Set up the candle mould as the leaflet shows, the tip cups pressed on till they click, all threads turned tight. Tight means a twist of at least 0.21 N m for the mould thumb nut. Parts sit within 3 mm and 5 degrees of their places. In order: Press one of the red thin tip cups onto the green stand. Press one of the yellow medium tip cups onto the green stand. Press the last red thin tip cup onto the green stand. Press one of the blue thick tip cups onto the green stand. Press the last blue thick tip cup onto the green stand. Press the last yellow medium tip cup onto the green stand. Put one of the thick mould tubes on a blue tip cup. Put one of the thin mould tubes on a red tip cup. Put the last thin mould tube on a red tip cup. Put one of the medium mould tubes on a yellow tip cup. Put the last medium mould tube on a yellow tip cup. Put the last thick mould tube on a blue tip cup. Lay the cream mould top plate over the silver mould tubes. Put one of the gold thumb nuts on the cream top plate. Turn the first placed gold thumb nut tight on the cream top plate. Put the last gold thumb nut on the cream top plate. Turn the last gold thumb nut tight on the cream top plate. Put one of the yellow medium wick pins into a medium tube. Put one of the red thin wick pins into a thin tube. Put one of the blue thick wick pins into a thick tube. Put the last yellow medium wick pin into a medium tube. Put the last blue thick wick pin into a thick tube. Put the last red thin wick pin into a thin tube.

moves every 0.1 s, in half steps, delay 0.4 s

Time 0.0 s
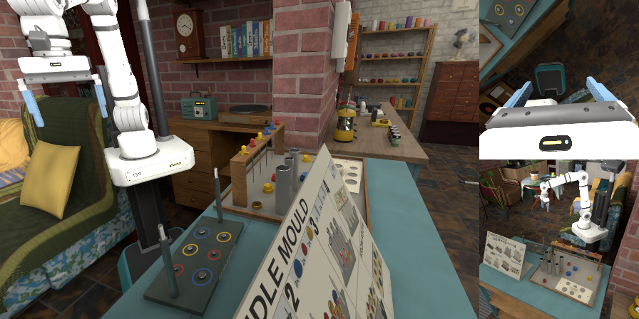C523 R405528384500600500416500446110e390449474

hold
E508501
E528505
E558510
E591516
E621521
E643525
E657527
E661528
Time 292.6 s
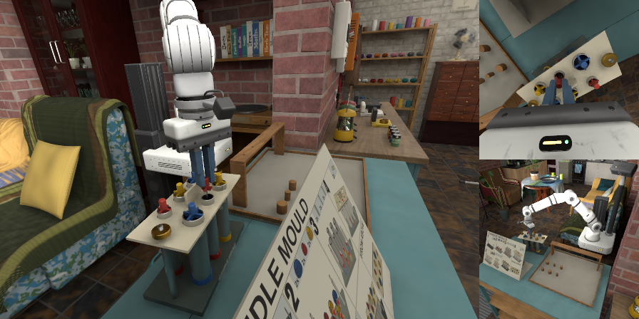C523 R479556355500600500426500433011e458473443

R500514500
hold
hold
hold
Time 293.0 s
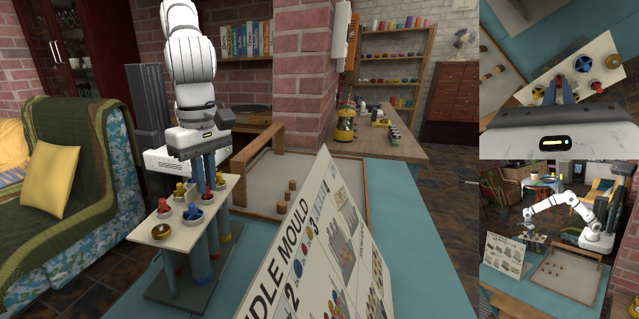C523 R479559355500600500426500433011e458473442

R500502500
R500500500500500500510
hold
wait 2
R499496501
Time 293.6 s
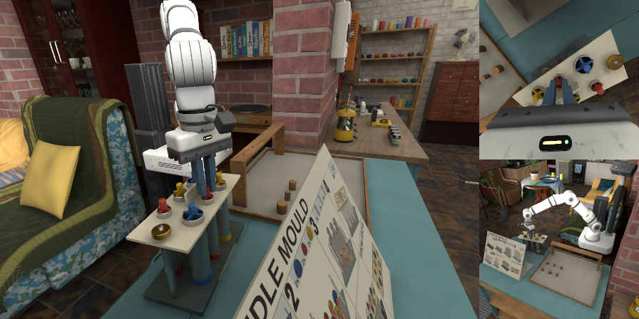C523 R479560355500600500426500433012e458474442

R499480501
R499456501
R499430501
R494412503500500500540
R483406509500500500540
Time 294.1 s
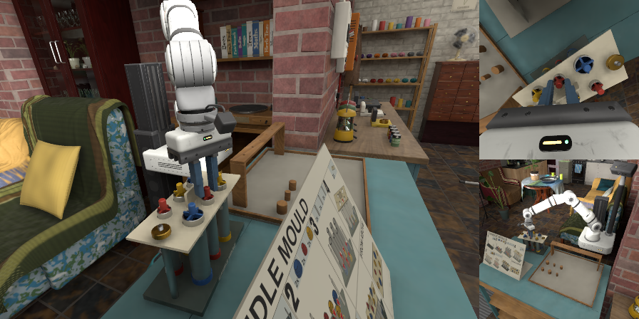C523 R479559355500600500426500433021e458473442

R474408517500500500540
R466410520500500500535
R463416523
R468432520
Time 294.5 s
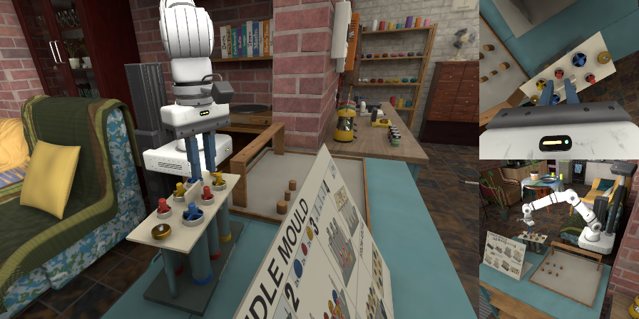C523 R478544356500600500426500433027e457470446

R475452515
R486474506
R496492502501500501500
R500500500
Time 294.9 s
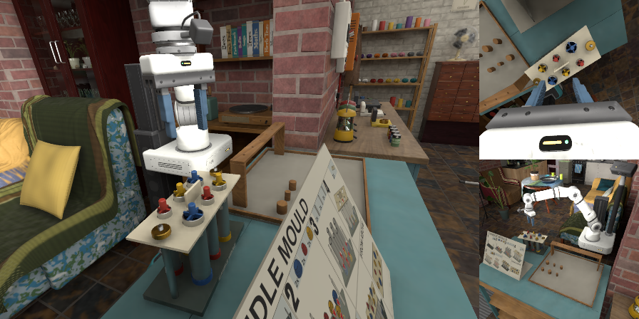C523 R471526360500600500426500433063e453465452

hold
hold
hold
hold
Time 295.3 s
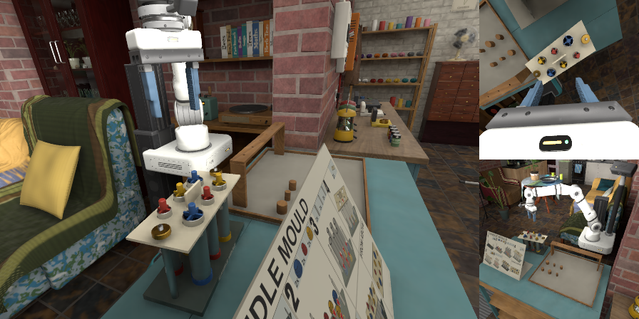C523 R469521361500600500426500433066e452464453

hold
hold
hold
hold
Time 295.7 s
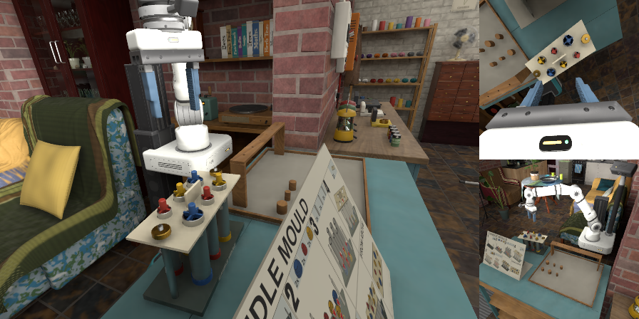C523 R469521361500600500426500433066e452464453

hold
hold
hold
hold
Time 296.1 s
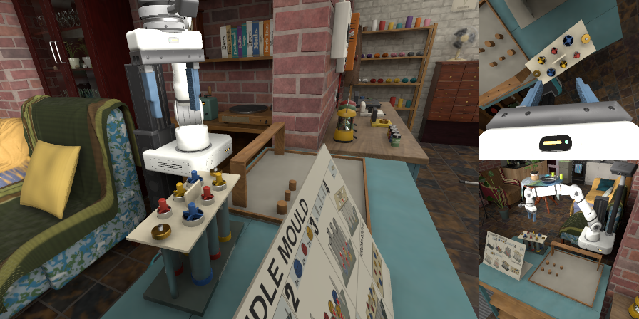C523 R469522361500600500426500433066e452464453

done
